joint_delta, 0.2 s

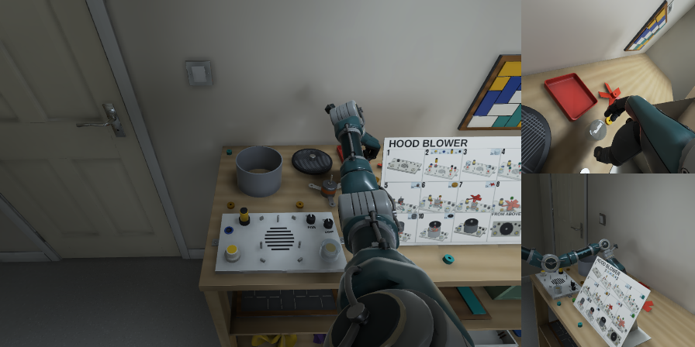R joints 34 53 27 46 -15 -86 62, 349 -799 970, -1 -2 -100, -44 -90 2, 57, tips 15 11 125, 24 83 125, 6 83 125, -10 40 66, -22 39 59. Torso joints 762. Base. Head -46 40. Camera 111 -69 1493, 53 -55 -65, -72 -69 0

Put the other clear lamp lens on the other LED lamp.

R528515490435483525535500t500500500i500500500m499500500r500500500l501500499 B500500500
